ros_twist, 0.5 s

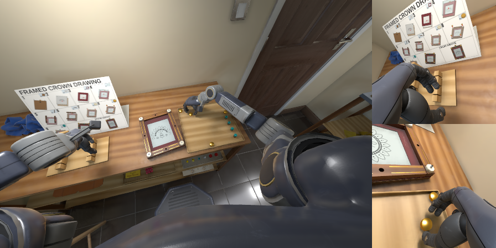R 577 -158 837, 0 0 -100, 67 74 0, 38, tips 15 21 125, 24 73 126, 7 74 125, -10 40 66, -21 39 60. L 373 310 1001, 0 0 -100, -87 -50 0, 35, tips 15 -22 124, 24 -71 125, 7 -72 125, -10 -40 66, -21 -39 60. Base. Head -13 57. Camera 101 -15 1468, 52 -12 -84, -22 -97 0

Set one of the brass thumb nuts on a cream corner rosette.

right_twist: {linear: {x: 0.000, y: 0.000, z: -0.031}, angular: {x: 0.00, y: 0.00, z: 0.00}}
right_gripper: {position: 0.037}
right_thumb: {thumb_x: 0.000, thumb_y: 0.000, thumb_z: 0.000}
right_index: {index_x: 0.000, index_y: 0.000, index_z: 0.000}
right_middle: {middle_x: 0.000, middle_y: 0.000, middle_z: 0.000}
right_ring: {ring_x: 0.000, ring_y: 0.000, ring_z: 0.000}
right_little: {little_x: 0.000, little_y: 0.000, little_z: 0.000}
left_twist: {linear: {x: 0.000, y: 0.000, z: 0.000}, angular: {x: 0.00, y: 0.00, z: 0.00}}
left_gripper: {position: 0.035}
left_thumb: {thumb_x: 0.000, thumb_y: 0.000, thumb_z: 0.000}
left_index: {index_x: 0.000, index_y: 0.000, index_z: 0.000}
left_middle: {middle_x: 0.000, middle_y: 0.000, middle_z: 0.000}
left_ring: {ring_x: 0.000, ring_y: 0.000, ring_z: 0.000}
left_little: {little_x: 0.000, little_y: 0.000, little_z: 0.000}
cmd_vel: {linear: {x: 0.000, y: 0.000}, angular: {z: 0.000}}
head: {pan: 0.00, tilt: 0.00}
